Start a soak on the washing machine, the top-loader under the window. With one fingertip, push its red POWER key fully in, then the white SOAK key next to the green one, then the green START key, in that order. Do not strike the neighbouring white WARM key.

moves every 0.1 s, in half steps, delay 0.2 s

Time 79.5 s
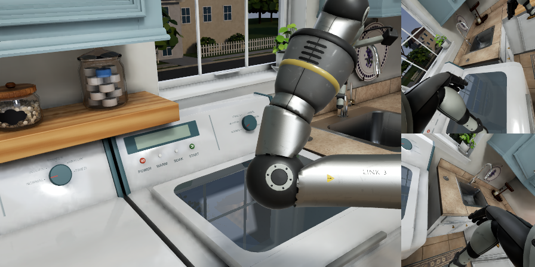C520 R658562465500600500519500598081t513490603i518589604m503590605r489590602l476588586e731531424 L568549434500600500481500402081t513510603i518411604m503411605r489410602l476412586e526566378

hold
R500508503 L500506503e501508510
R500524506499500501500e503524514 L500522506497500500500e505532528
R501544507497500500500e505544528 L501538510e508554543
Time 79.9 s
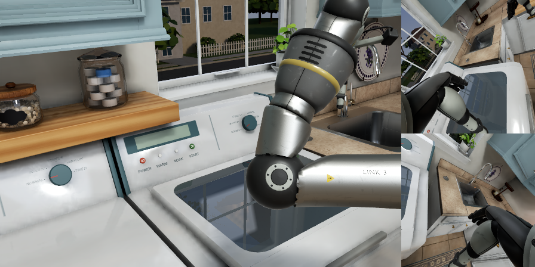C520 R658563465500600500519500598081t513490603i518589604m503590605r489590602l476588586e731531425 L568549434500600500481500402081t513510603i518411604m503411605r489410602l476412586e526566379

R503554509497500500500e506556535 L503550511e508568545
R501556507e506554535 L503554506499500501500e508564528
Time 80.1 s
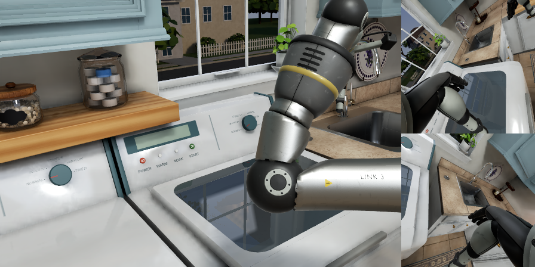C520 R658568466500600499519501598081t513490603i518589604m503590605r489590602l476588586e732536427 L568553435500600499480499402081t513510603i518411604m503411605r489410602l476412586e527572383

R500544500500500500500e504544533 L501546499e505548509
R500536494e502542534 L499538496e504540501
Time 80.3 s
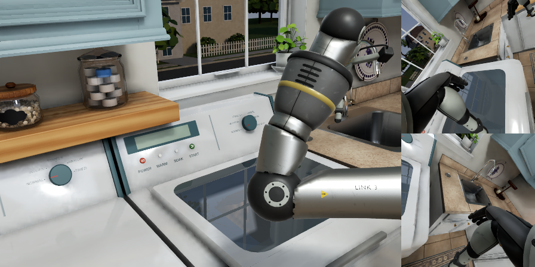C520 R659575467500600498519502598081t513490603i518589604m503590605r489590602l476588586e733542432 L568560436500600498480498402081t513510603i518411604m503411605r489410602l476412586e527580386

R500538497e502544537 L497538497e504542499
R499532499e499542537 L499534496501500499500e506542503
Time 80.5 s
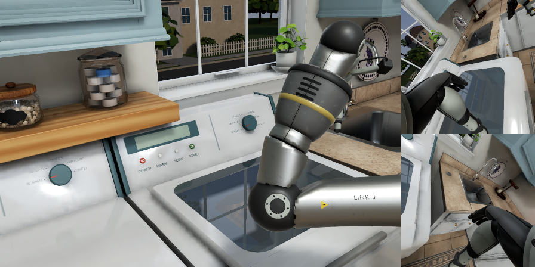C520 R659578466500600498519502598081t513490603i518589604m503590605r489590602l476588586e733545433 L568563436499600498481498402081t513510603i518411604m503411605r489410602l476412586e528582386

R497514491503500500500e497530531 L499520490e505534509
R497498489504500499500 L499502487503500500500
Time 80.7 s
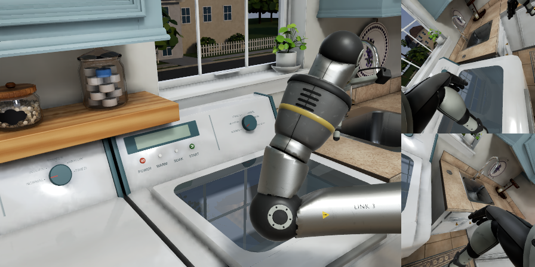C520 R659583466500600498519502598081t513490603i518589604m503590605r489590602l476588586e733552439 L568568436500600499481499402081t513510603i518411604m503411605r489410602l476412586e528589387

R499494493
hold
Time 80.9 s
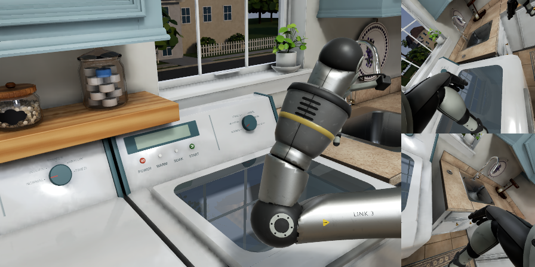C520 R658583465500600500520500598081t513490603i518589604m503590605r489590602l476588586e733553441 L568569434500600500481500402081t513510603i518411604m503411605r489410602l476412586e529591388

hold
hold
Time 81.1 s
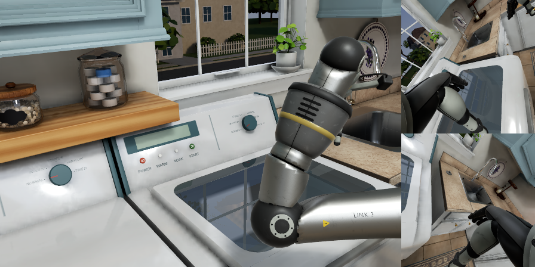C520 R658582464500600500519500598081t513490603i518589604m503590605r489590602l476588586e732553441 L568568434500600500481500402081t513510603i518411604m503411605r489410602l476412586e529591388

L500502503t501500500i500499500
L499500499t520487502i501492497m500496500r500499500
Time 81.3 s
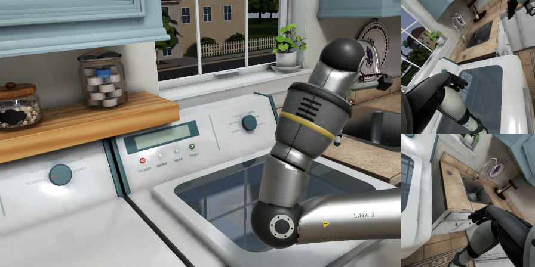C520 R658582465500600500519500598081t513490603i518589604m503590605r489590602l476588586e732553441 L568569434500600500481500402081t513510603i518411604m503411605r489410602l476412586e529591387

Lt544462495i502484491m500486497r499492497l499498499
Lt549438479i504471480m500470488r498483492l496496497
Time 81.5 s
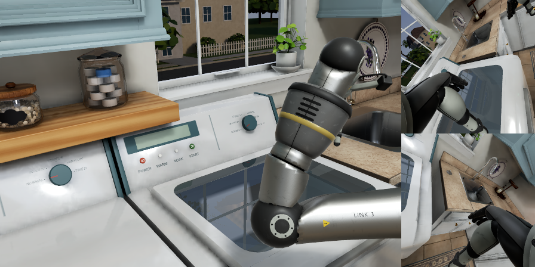C520 R658582465500600500519500598081t513490603i518589604m503590605r489590602l476588586e732553441 L568568434500600500481500402081t517508604i518410604m503410605r489410602l476412586e529591387

Lt525425463i504474479m500472487r497479489l493490492
Lt495437464i503484485m500480487r497479485l491485485
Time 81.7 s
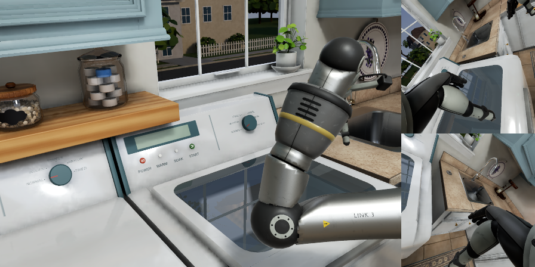C520 R658582465500600500519500598081t513490603i518589604m503590605r489590602l476588586e732553441 L568568434500600500481500402070t555478600i520396597m503395602r489402599l475411585e529591387

Li501495494m500491492r498486489l493488488
Lt490484488i501500500m500493494r499495496l497496495
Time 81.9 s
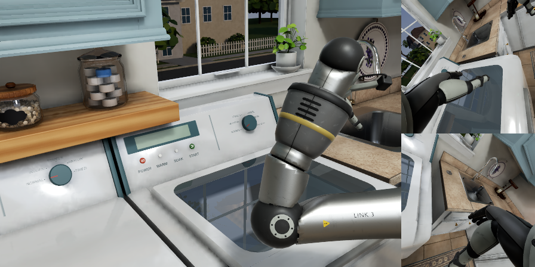C520 R658582465500600500519500598081t513490603i518589604m503590605r489590602l476588586e732553441 L568568434500600500481500402039t563431574i522381584m503378593r487387591l471404580e529591387

Lt493496500i501505505m500507506r500503503l499498498
Lt493505508i501512511m501553518r501531517l501511508
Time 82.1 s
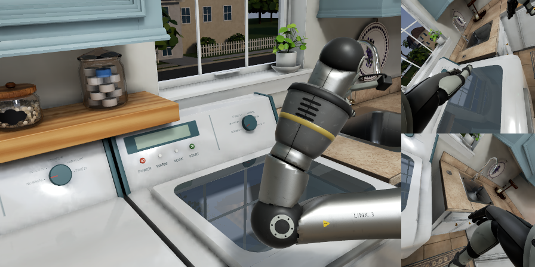C520 R658582465500600500519500598081t513490603i518589604m503590605r489590602l476588586e732553441 L568568434500600500481500402027t553417564i522381582m503374588r486381585l468400575e529591387

Lt487512514i501521516m501588495r504572505l506544511
Lt481517512i501518512m501578458r506581469l513567489
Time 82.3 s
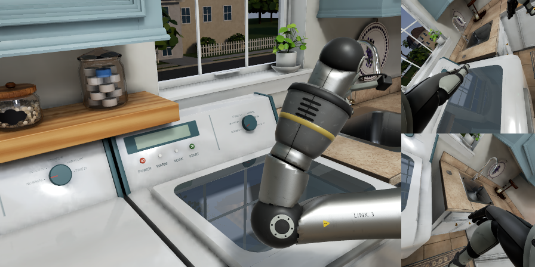C520 R658582465500600500519500598081t513490603i518589604m503590605r489590602l476588586e732553441 L568569434500600500481500402023t551416565i523383586m503379593r486384589l468400576e529591387

Lt482513507i501512507r505553448l512554464
Lt488505501i500508504l510524460
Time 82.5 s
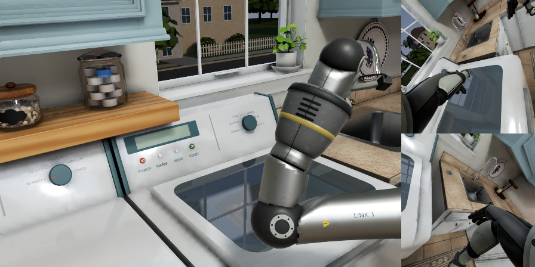C520 R658582465500600500519500598081t513490603i518589604m503590605r489590602l476588586e732553441 L568569434500600500481500402000t539426577i524399598m504459586r490452592l472445587e529591387

Lt495502501
Lt500502502m500500495r500499495
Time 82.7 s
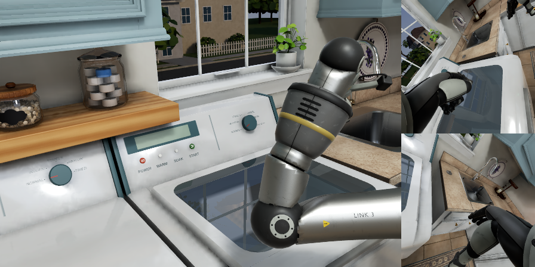C520 R658582465500600500519500598081t513490603i518589604m503590605r489590602l476588586e732553441 L568569434500600500481500402000t528432579i524404600m504467559r492469554l481469554e529591387

L494502503501498499500t501502501m500499495r500500498l500500497
L474508511504494501500
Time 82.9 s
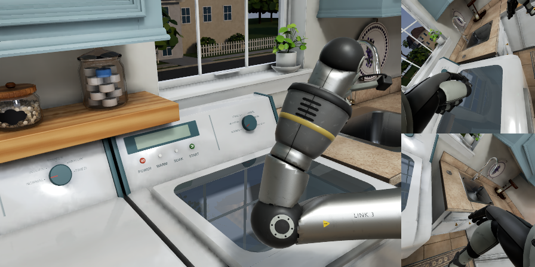C520 R658582465500600500519500598081t513490603i518589604m503590605r489590602l476588586e732553441 L568569434500600500481500402000t527432579i524407602m504467557r492468550l482469547e529591387

L450516520507490504500
L430522528510484507500t499501500
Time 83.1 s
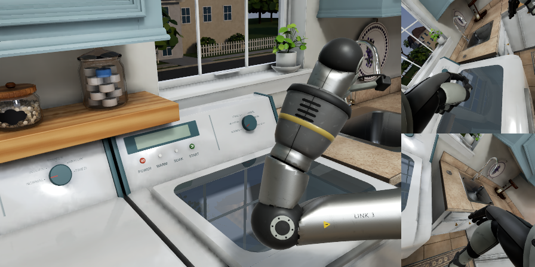C520 R658582465500600500519500598081t513490603i518589604m503590605r489590602l476588586e732553441 L567569435500600501482501402000t528434580i524407602m504466554r492468549l482469546e529591387

L419524531511482509500
L413522531513482510500e508524459
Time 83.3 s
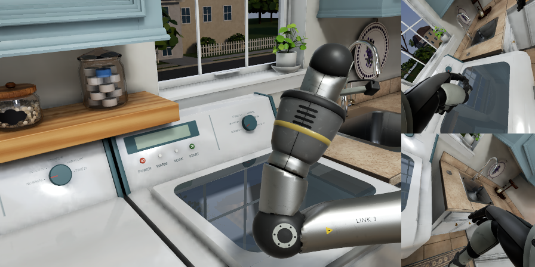C520 R658582465500600500519500598081t513490603i518589604m503590605r489590602l476588586e732553441 L560571437498600504486503401000t528434579i524407602m504466553r492468549l482469546e529594384

L410522531513480510500
L410522531513480510500
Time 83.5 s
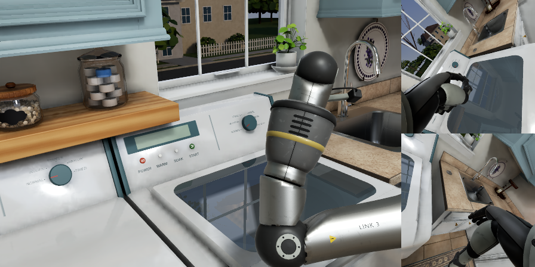C520 R658582465500600500519500598081t513490603i518589604m503590605r489590602l476588586e732553441 L551573441494600508493507401000t527434579i524407602m504466553r492468549l482469545e530597380

L412522532513480510500
L410522531513480510500
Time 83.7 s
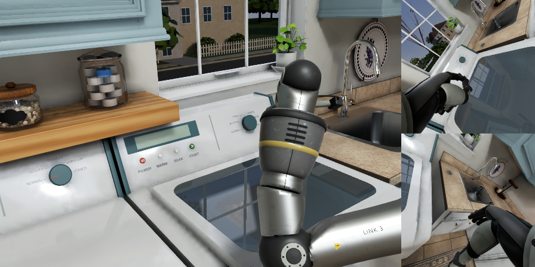C520 R658582465500600500519500598081t513490603i518589604m503590605r489590602l476588586e732553442 L538576446489599512502513401000t527435580i524407602m504466553r492468549l482469545e531600375

L412522532513480510500
L413522534513480510500e505508485
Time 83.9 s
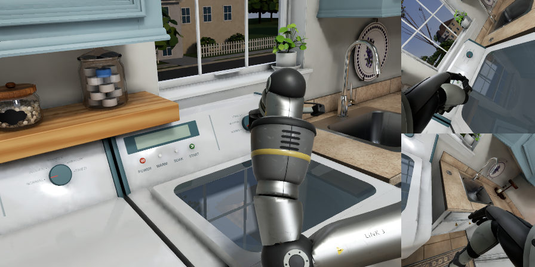C520 R658582465500600500519500598081t513490603i518589604m503590605r489590602l476588586e732553441 L528579449484598516509517402000t527435580i524407602m504466553r492468549l482469545e532602373

L413522534513480510500e503504486
L412524535513480510500
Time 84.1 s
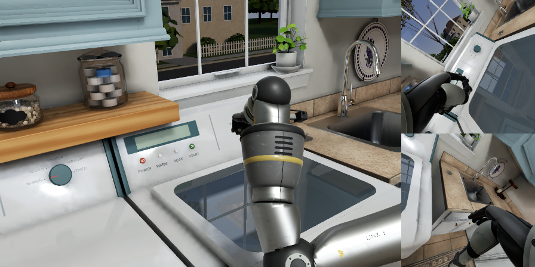C520 R658582465500600500519500598081t513490603i518589604m503590605r489590602l476588586e732553441 L518581453480596519515522404000t527435580i524407602m504466553r492468549l482469545e532603371

L412526538514480509500
L414528541513480510500
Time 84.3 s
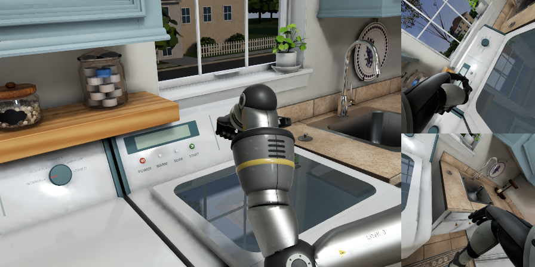C520 R658582465500600500519500598081t513490603i518589604m503590605r489590602l476588586e732553441 L508584456475594521522527406000t527435580i524407602m504466553r492468549l482469545e532603371

L414528544513482510500
L416530545515482510500
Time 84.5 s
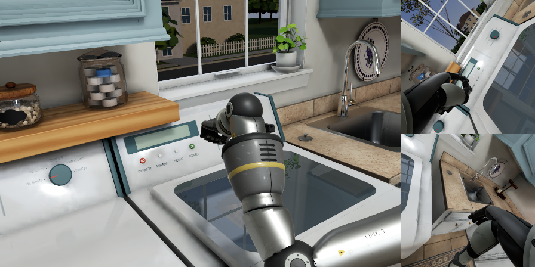C520 R658582465500600500519500598081t513490603i518589604m503590605r489590602l476588586e732553441 L499587461470593523528532409000t527435580i524407602m504466553r492468549l482469545e532604372

L418532548515480510500
L423536555513480510500e492488530
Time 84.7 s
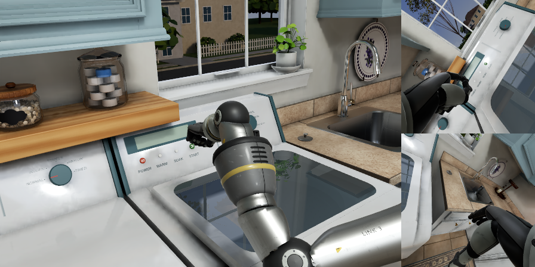C520 R658582465500600500519500598081t513490603i518589604m503590605r489590602l476588586e732553441 L489590465465590526533537413000t527435580i524407602m504466553r492468549l482469545e532604374

L427538559513480510500e492484532
L435540560513482510500
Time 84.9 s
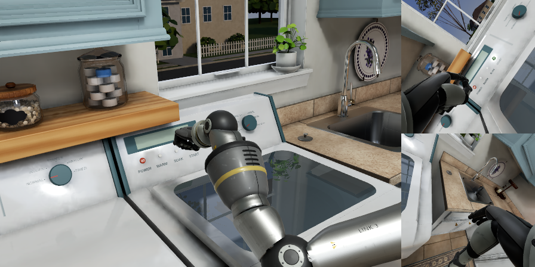C520 R658582465500600500519500598081t513490603i518589604m503590605r489590602l476588586e732553441 L482593470461588527537541417000t527435580i524407602m504466553r492468549l482469545e532604375

L449540557511484509500
L464532549508488506500
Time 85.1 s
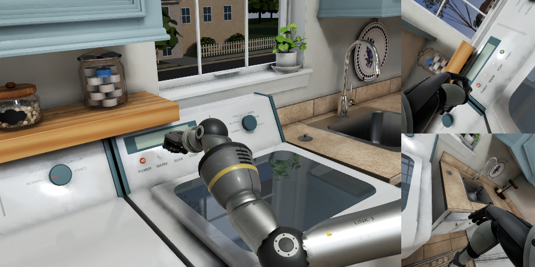C520 R658582465500600500520500598081t513490603i518589604m503590605r489590602l476588586e732553442 L472599477455585527542547422000t527435580i524407602m504466553r492468549l482469545e531602381

L478524535507492504500
L491512520
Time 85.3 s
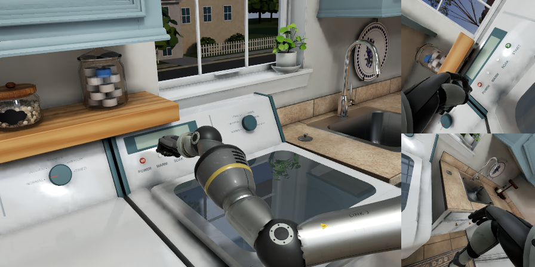C520 R658582465500600500519500598081t513490603i518589604m503590605r489590602l476588586e732553442 L469602482452583527544550425000t527435580i524407602m504466553r492468549l482469545e530601383

hold
hold
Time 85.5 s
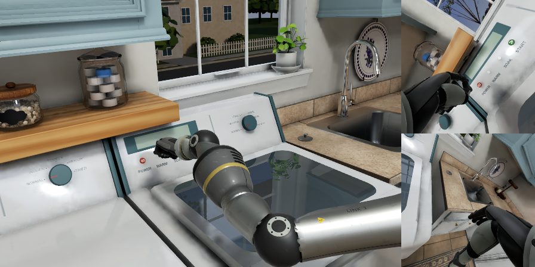C520 R658582465500600500519500598081t513490603i518589604m503590605r489590602l476588586e732553441 L467604485450582527545552427000t527435580i524407602m504466553r492468549l482469545e530601386

hold
L481520510
L461540523
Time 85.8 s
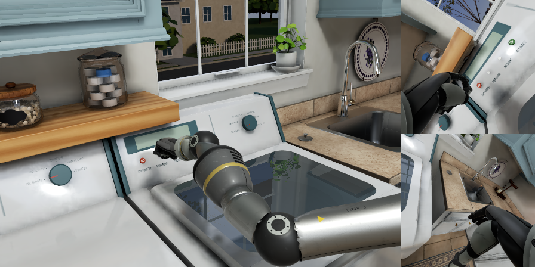C520 R658582465500600500519500598081t513490603i518589604m503590605r489590602l476588586e732553441 L467604485450582528545552427000t527435580i524407602m504466553r492468549l482469545e530600387

L451548533
L453548537
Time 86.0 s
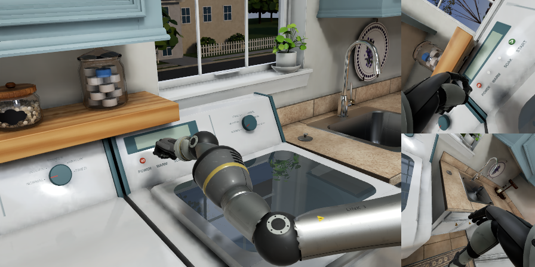C520 R658582465500600500519500598081t513490603i518589604m503590605r489590602l476588586e732553442 L464607487450582528545552427000t527435580i524407602m504466553r492468549l482469545e530599390

L460538536
L468528533
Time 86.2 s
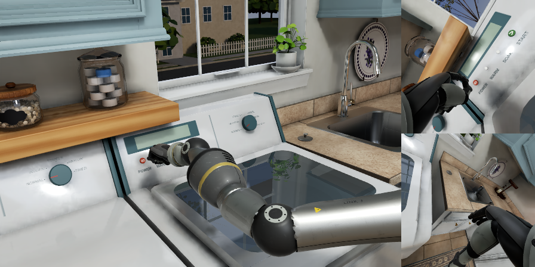C520 R658582465500600500519500598081t513490603i518589604m503590605r489590602l476588586e732553442 L460611489450582528545552427000t527435580i524407602m504466553r492468549l482469545e530598392

L477520528
L483514522
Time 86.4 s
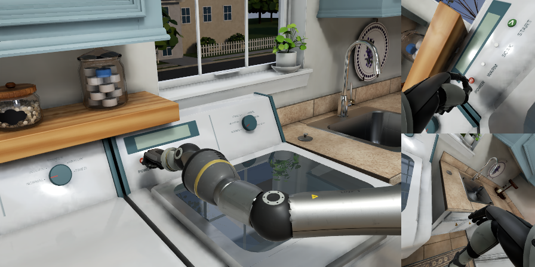C520 R658582465500600500519500598081t513490603i518589604m503590605r489590602l476588586e732553442 L455616494450582528545552427000t527435580i524407602m504466553r492468549l482469545e530594399

L491506514
hold
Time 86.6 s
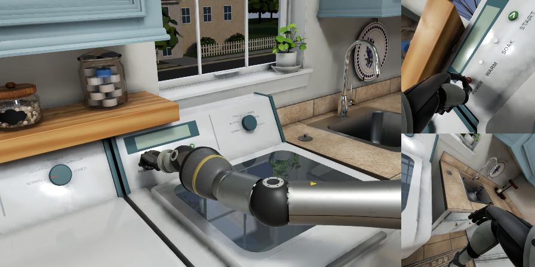C520 R658582465500600500519500598081t513490603i518589604m503590605r489590602l476588586e732553441 L452618497450582528545552427000t527435580i524407602m504466553r492468549l482469545e530590404

L497508503499498499500i501497499
L497508503
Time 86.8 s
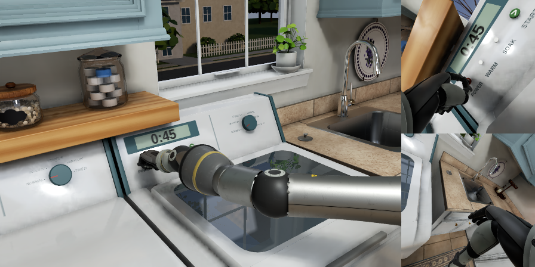C520 R659582465500600500519500598081t513490603i518589604m503590605r489590602l476588586e732553441 L452618498450582529545553428000t527435580i523411603m504466553r492468549l482469545e531589407

Li501495498
L499508501
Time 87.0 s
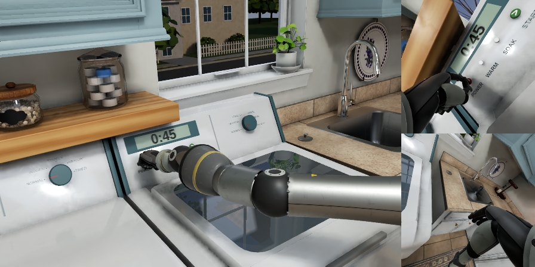C520 R659582465500600500519500598081t513490603i518589604m503590605r489590602l476588586e732553442 L452618498450581529545553428000t527435580i524411603m504466553r492468549l482469545e531589407

L509502495i501494498
L523496489i501494498
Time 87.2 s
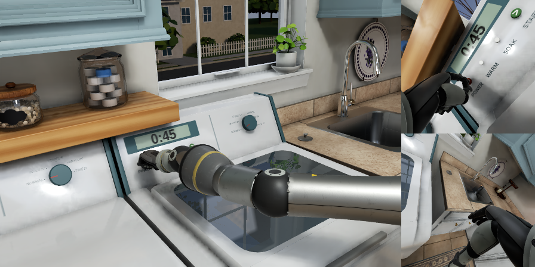C520 R659582465500600500519500598081t513490603i518589604m503590605r489590602l476588586e732553442 L451618498450581529545553428000t527435580i524411603m504466553r492468549l482469545e531589407

L551486498499500499500i501496498
L578482511i500500499e495520463
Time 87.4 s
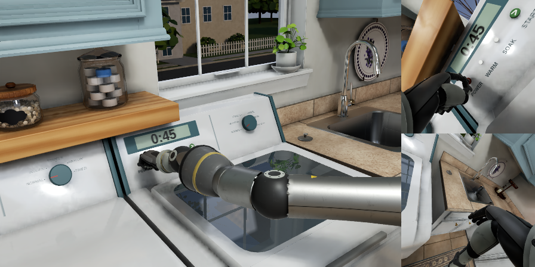C520 R658582465500600500519500598081t513490603i518589604m503590605r489590602l476588586e732553442 L452618498450582528545553428000t527435580i524408602m504466553r492468549l482469545e531590406

L590488533i499502501
L588496548i499503501
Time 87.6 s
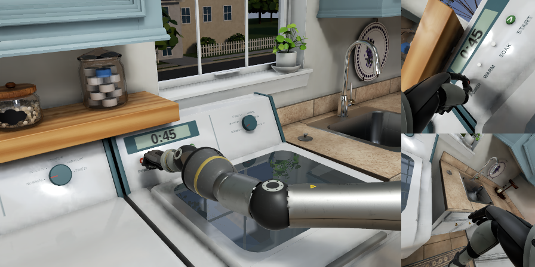C520 R658582465500600500520500598081t513490603i518589604m503590605r489590602l476588586e732553441 L460616498450582528545552428000t527435580i525405601m504466553r492468549l482469545e530594399

L574504557
L554508556
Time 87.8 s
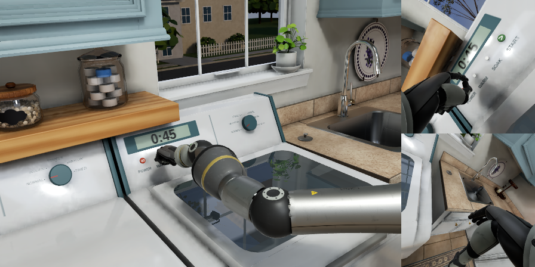C520 R658582465500600500519500598081t513490603i518589604m503590605r489590602l476588586e732553441 L469615502450582528545552428000t527435580i524406601m504466553r492468549l482469545e530594400

L526510544
L502512531
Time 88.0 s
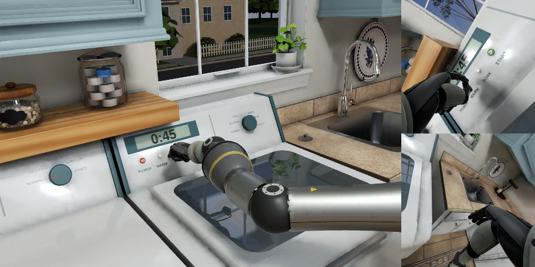C520 R658583465500600500519500598081t513490603i518589604m503590605r489590602l476588586e732553441 L477616508450582528545552428000t527435580i524408602m504466553r492468549l482469545e530591404

L490512524
L488510520
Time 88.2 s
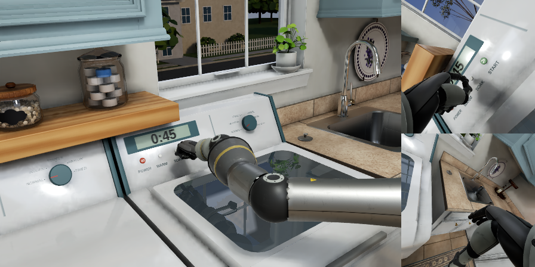C520 R658582465500600500519500598081t513490603i518589604m503590605r489590602l476588586e732553441 L479617512450582528545552428000t527435580i524408602m504466553r492468549l482469545e531588408

L493506513i500501501
Li501500500
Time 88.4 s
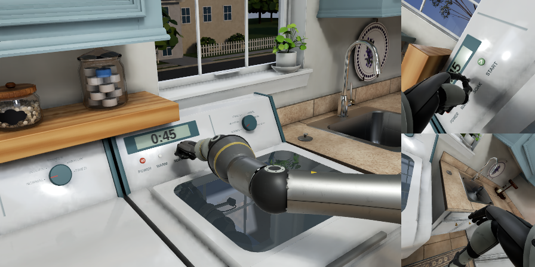C520 R658582465500600500519500598081t513490603i518589604m503590605r489590602l476588586e732553441 L477618515450582528545552428000t527435580i524408602m504466553r492468549l482469545e532586411

hold
Li502496499
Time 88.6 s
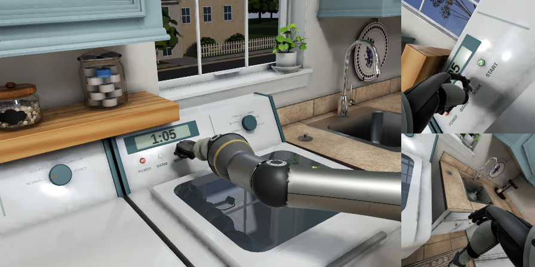C520 R659582464500600500519500598081t513490603i518589604m503590605r489590602l476588586e732553441 L477618516450582529545553428000t527435580i523412603m504466553r492468549l482469545e532585411

L497508500i502497499
L506502492i502496499
